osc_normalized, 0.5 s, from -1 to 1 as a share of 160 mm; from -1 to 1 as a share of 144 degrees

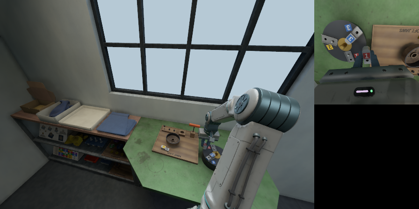R 453 -244 113, 1 0 -100, 34 94 0, 21. Base. Camera 12 137 735, 84 -13 -53, -15 -99 0

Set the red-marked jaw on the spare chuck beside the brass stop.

[-0.018, -0.430, -0.056, -0.001, 0.001, 0.036, 1.00, 0.000, 0.000, 0.000]
